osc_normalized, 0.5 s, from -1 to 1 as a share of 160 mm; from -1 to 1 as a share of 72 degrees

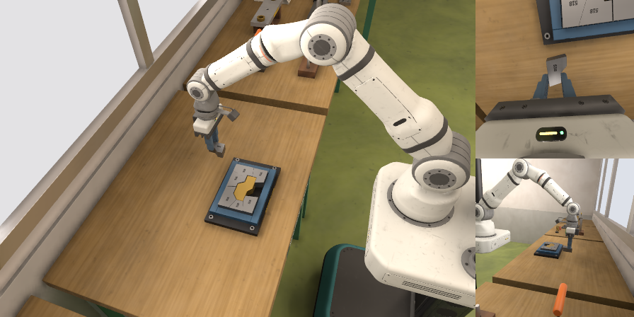R 671 -45 905, 0 0 -100, 4 100 0, 25. Camera 286 664 1720, 26 -61 -75, -94 -32 -7

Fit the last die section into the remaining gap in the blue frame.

[-0.443, 0.238, -0.003, -0.007, 0.000, -0.498, 1.00]
